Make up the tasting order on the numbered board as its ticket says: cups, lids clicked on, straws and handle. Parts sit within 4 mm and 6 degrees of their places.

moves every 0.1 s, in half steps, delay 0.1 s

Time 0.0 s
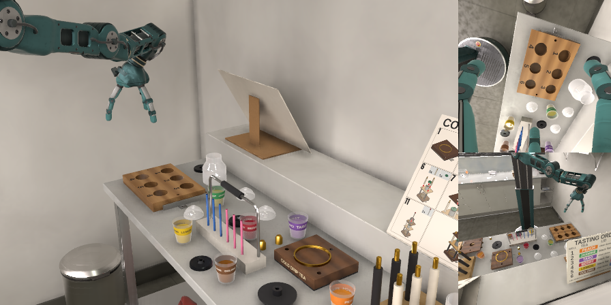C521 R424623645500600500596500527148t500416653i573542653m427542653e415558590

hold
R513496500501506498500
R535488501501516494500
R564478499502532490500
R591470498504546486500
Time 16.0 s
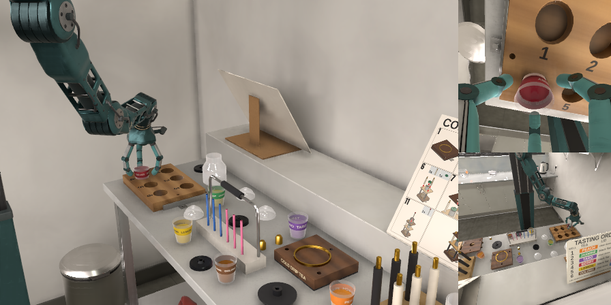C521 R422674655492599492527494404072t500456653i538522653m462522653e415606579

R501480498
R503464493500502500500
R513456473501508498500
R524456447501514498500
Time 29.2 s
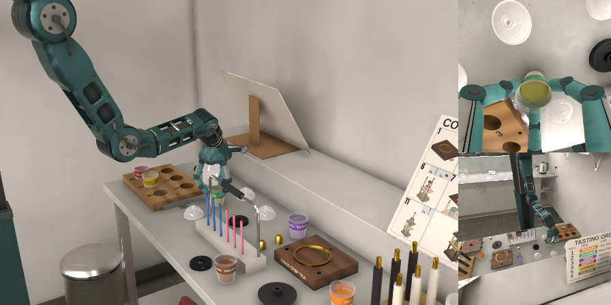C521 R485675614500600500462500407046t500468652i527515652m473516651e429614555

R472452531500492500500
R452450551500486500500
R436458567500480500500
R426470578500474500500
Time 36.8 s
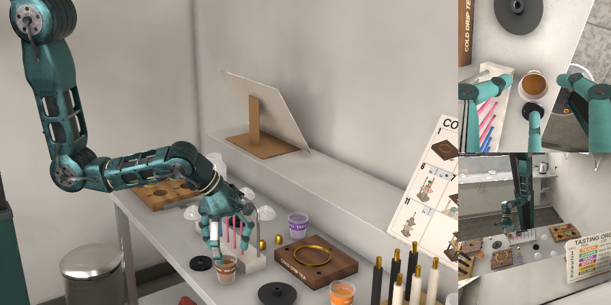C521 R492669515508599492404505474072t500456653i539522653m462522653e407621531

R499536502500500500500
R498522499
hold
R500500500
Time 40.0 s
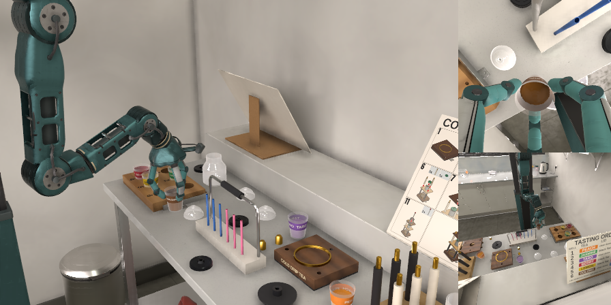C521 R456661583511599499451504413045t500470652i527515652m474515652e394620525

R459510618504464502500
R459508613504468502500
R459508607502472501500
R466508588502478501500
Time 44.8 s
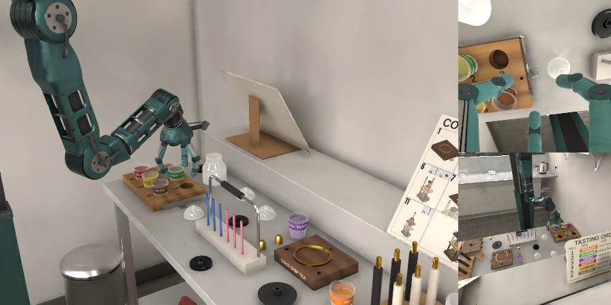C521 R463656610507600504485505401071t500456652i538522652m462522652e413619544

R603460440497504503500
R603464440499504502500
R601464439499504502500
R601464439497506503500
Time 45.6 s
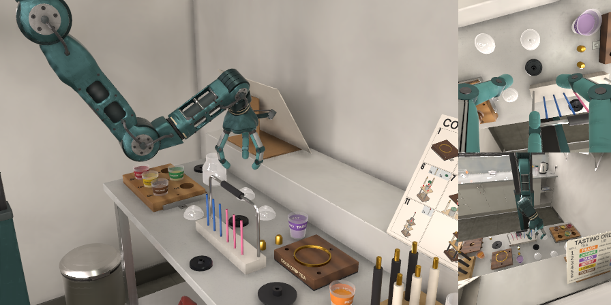C521 R508640583502600501479502402071t500456652i538522652m462522652e445608546

R604474438497504501500
R598480442499504502500
R589486446499504502500
R568494459
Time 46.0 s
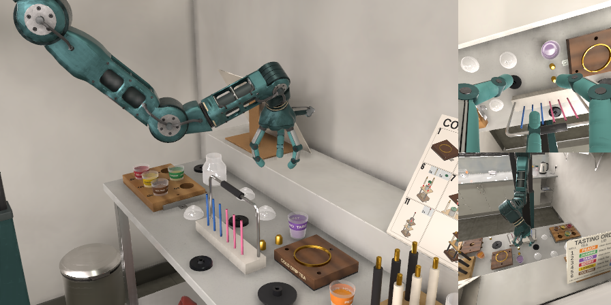C521 R530635569500600500476500403071t500456652i538522652m462522652e463595542

R543500474
R521502488
hold
hold
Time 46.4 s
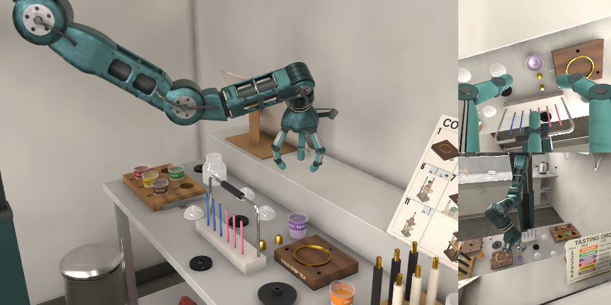C521 R541635563499600500475500403071t500456652i538522652m462522652e472585539

hold
hold
R500502500
R500508500e498510499
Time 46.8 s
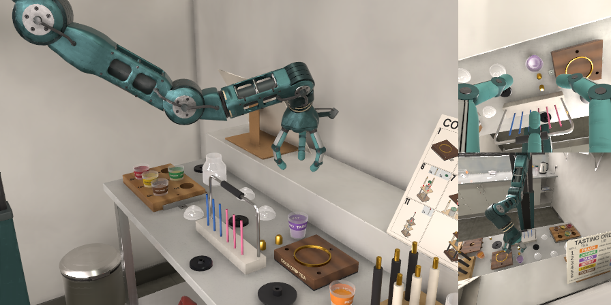C521 R541635563500600500475500403071t500456652i538522652m462522652e471586539

R500520500e498522499
R499534502e500534500
R500544500e498542499
R500554500e498546499
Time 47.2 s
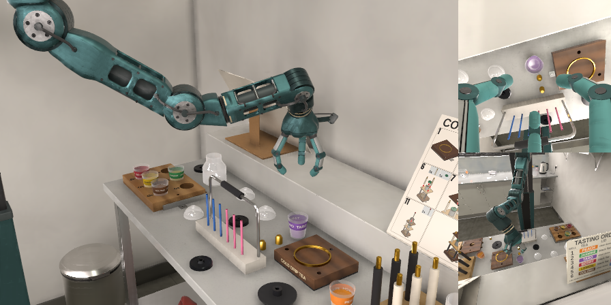C521 R541639563500600500475500403071t500456652i538522652m462522652e471590539

R500552500e498546499
R500546500e498544499
R500540500e500542500
R500540500e500542500
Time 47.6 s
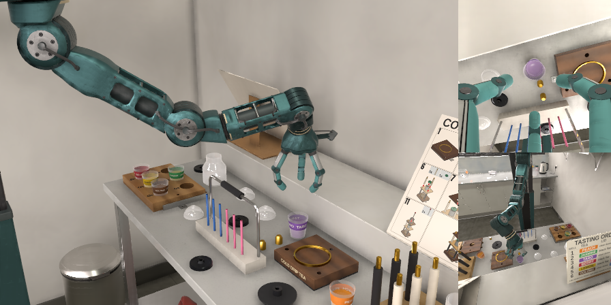C521 R541650563500600500475500403071t500456652i538522652m462522652e471600539

R500540500e500542500
R500542500e500542500
R500540500e500542500
R500542500e500542500
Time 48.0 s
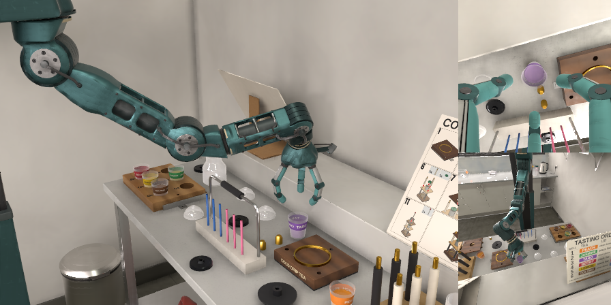C521 R541659563500600500475500403071t500456652i538522652m462522652e471609539

R500538500e500542500
R500528500e500540500
R500514500e500526500
hold
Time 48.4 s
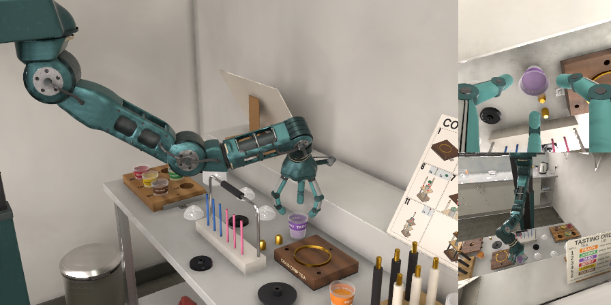C521 R541667563500600500475500403071t500456652i538522652m462522652e471618539

hold
hold
hold
R499518502
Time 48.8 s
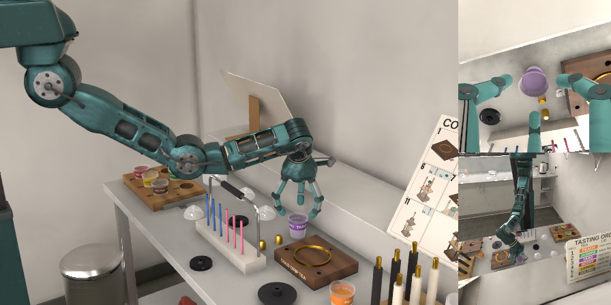C521 R541668563500600500475500403071t500456652i538522652m462522652e471619539

R499532502
R499536502
R500532500
R500520500
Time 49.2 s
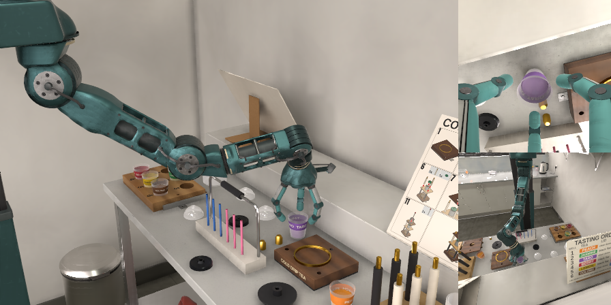C521 R541673563500600500475500403071t500456652i538522652m462522652e471620539

hold
hold
Rt500503500i498499500m502499500
Rt500508500i493496500m507496500
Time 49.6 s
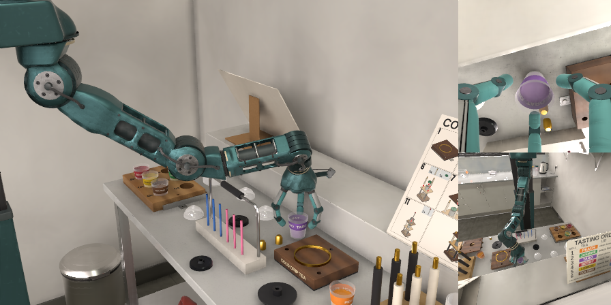C521 R541676563500600500475500403071t500456652i538522652m462522652e471620539

Rt500512500i490494500m510494500
Rt500512500i490494500m510494500
Rt500502500i498499500m502499500
Rt500505498i493496498m507496498
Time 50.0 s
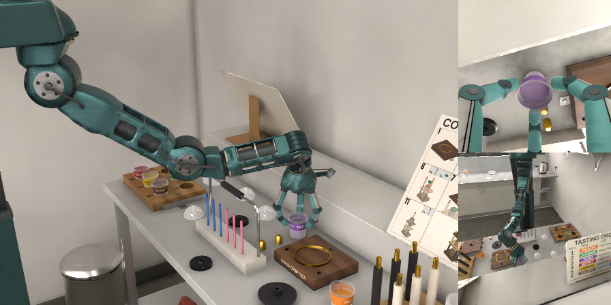C521 R541676563500600500475500403055t500465653i531518652m469518652e471620539

Rt500508497i490494496m510494496
Rt500510497i488493496m512493496
R499498502t500508498i490494497
R496490505m510494497
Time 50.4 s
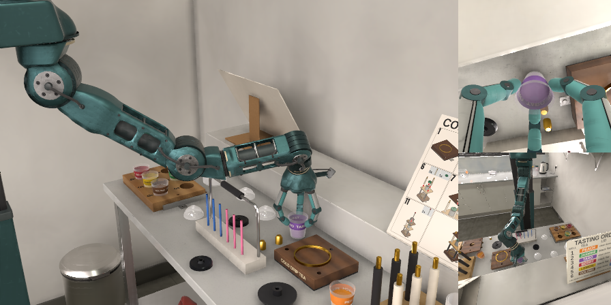C521 R541676563500600500475500403046t500469652i527516652m473516652e471620539

R485482513
R466476531
R445474547500498500500
R428472566
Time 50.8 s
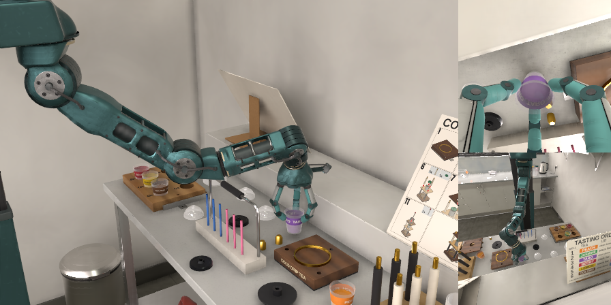C521 R537672566500600500475500403045t500469652i527516652m473515652e468624541

R416472578500496500500
R410472580
R410474580499496502500
R412476581499494502500
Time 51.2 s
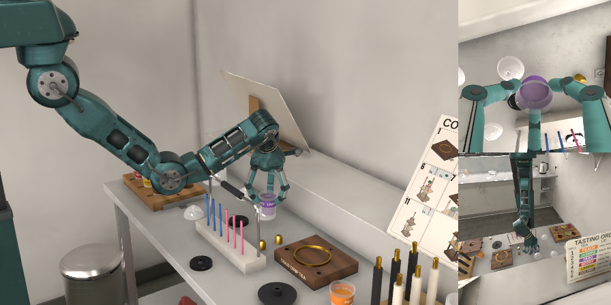C521 R520666582501600500477500403045t500469652i527515652m473515652e456633548

R412478581499494502500
R409482581501496503500
R409486581502496501500
R409492581500494500500
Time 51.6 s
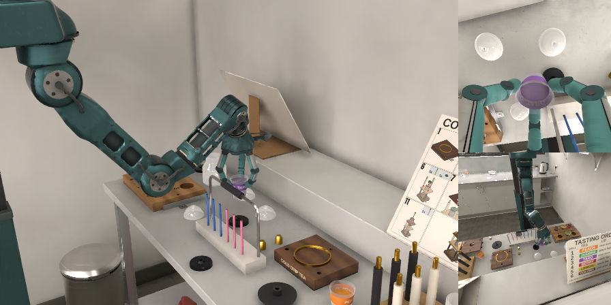C521 R500661600500600500481500402045t500469652i527515652m473515652e447638556

R409496581500494500500
R409504583501496503500
R409508581501496503500
R415512575500496500500
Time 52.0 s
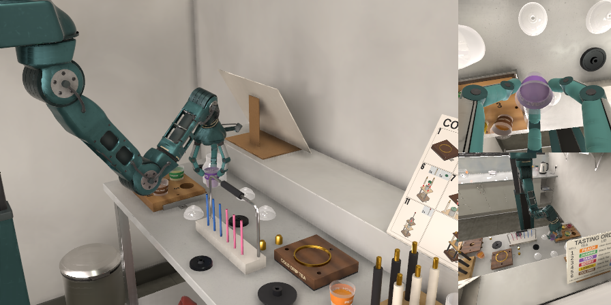C521 R480661618500600500484500401045t500469652i527515652m473515652e437640564

R425514567
R443514551502498501500
R463510533
R483506514
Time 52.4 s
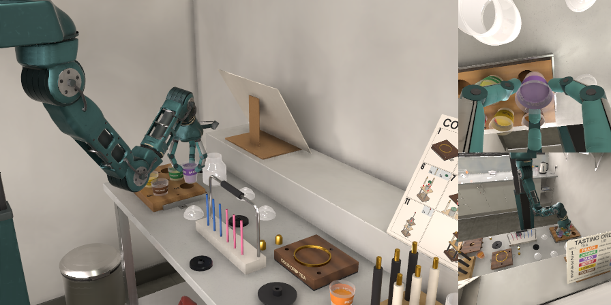C521 R463663632500600500486500401045t500469652i527515652m473515652e429641570

hold
R500500500
hold
hold
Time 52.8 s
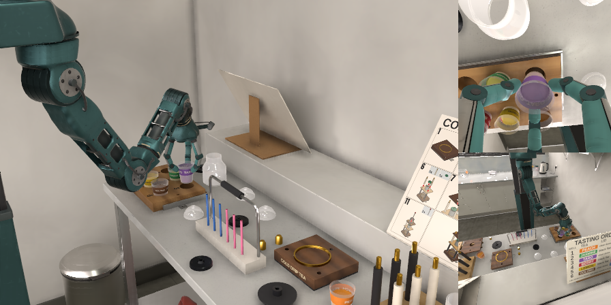C521 R461664634500600500487500401045t500469652i527515652m473515652e428641570

hold
hold
R501512498
R499524497
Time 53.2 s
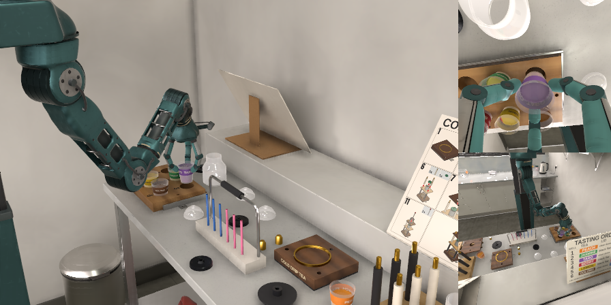C521 R461664634500600500487500401045t500469652i527515652m473515652e428641570

R498530499
R500530500
R500530500
R500524500
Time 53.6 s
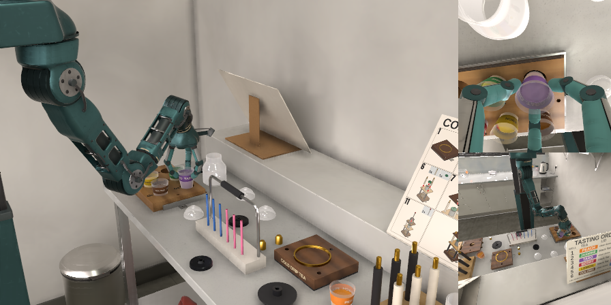C521 R461670634500600500487500401045t500469652i527515652m473515652e426643568

R500514500
hold
hold
hold
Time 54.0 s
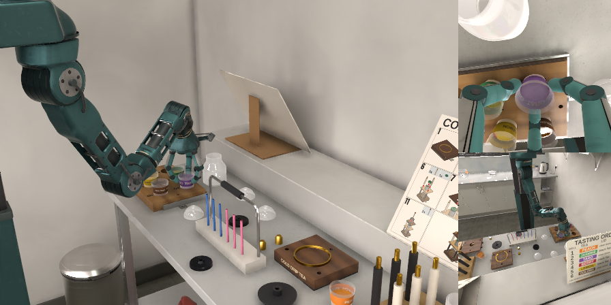C521 R461674634500600500487500401045t500469652i527515652m473515652e425644567

hold
Rt500507498i491495497m509495497
Rt500503499i496498499m504498499
Rt500499500i501500500m499500500
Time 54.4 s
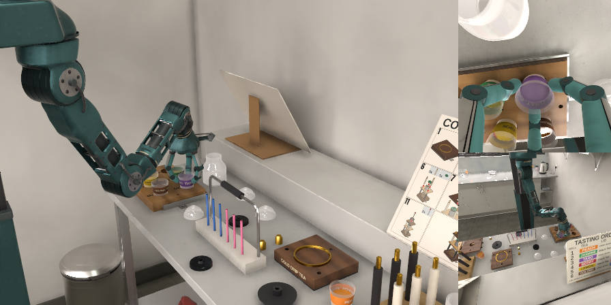C521 R461674634500600500487500401045t500469652i527515652m473515652e425644567

hold
Rt500498500i501501500m499501500
Rt500498500i502501500m498501500
Rt500496500i503502500m497502500
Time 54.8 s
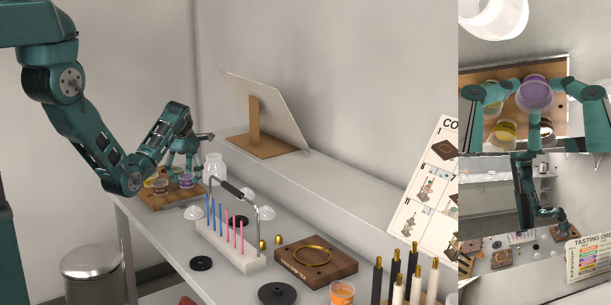C521 R461674634500600500487500401049t500468652i528516652m472516652e425644567

Rt500491500i508505500m492505500
Rt500490500i508505500m491505500
hold
hold
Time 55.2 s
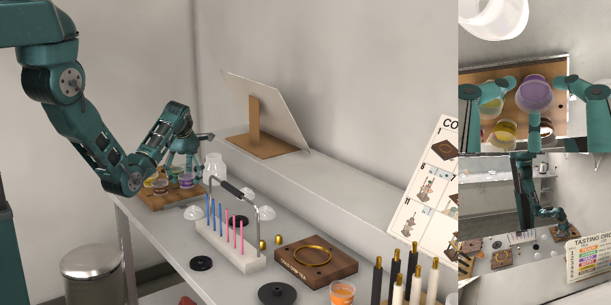C521 R461674634500600500487500401064t500459652i535520652m465520652e425644567

hold
hold
hold
hold
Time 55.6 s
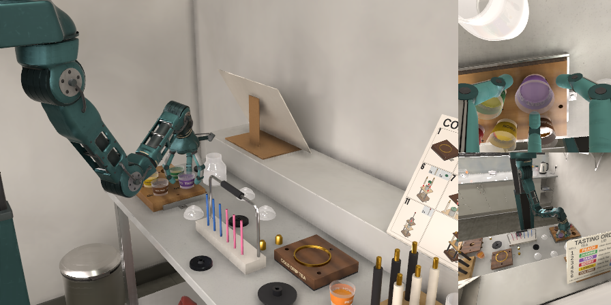C521 R461674634500600500487500401071t500456652i538522652m462522652e425644567

R500484500500498500500
R499462502
R500434515500486500500
R498416532498470499500
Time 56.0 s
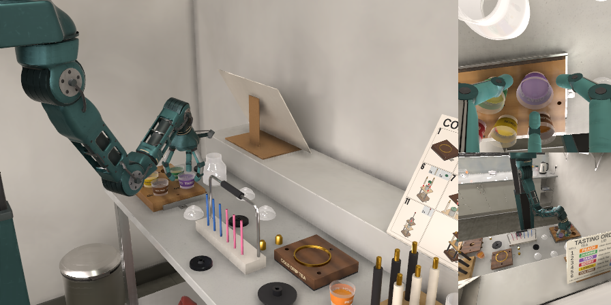C521 R461670634500600500487500401072t500456652i538522652m462522652e426643568

R499416546500456500500
R498430552499446502500
R497442549499442502500
R498450547500442500500
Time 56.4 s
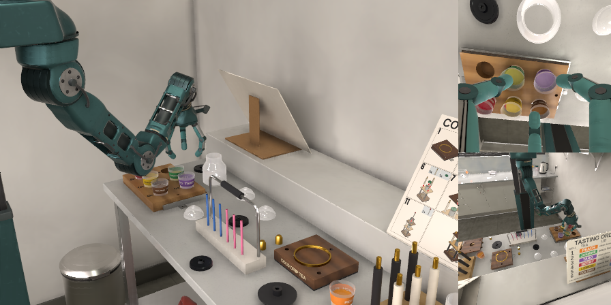C521 R461655642500600500513500401072t500456652i538522652m462522652e434632580

R497456545500442500500
R497460545502442501500
R499460546502444501500
R498460547500444500500
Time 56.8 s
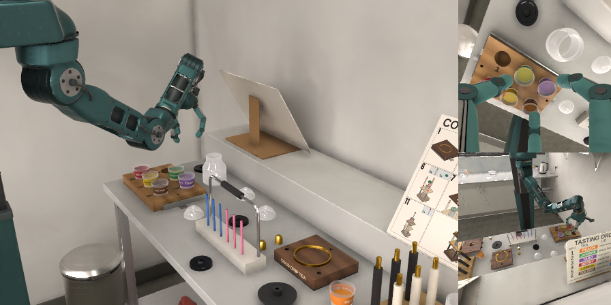C521 R460643653501600500559499419072t500456652i538522652m462522652e440619591

R498458547500444500500
R498458547499448502500
R499464541500458500500
R497472530502472501500
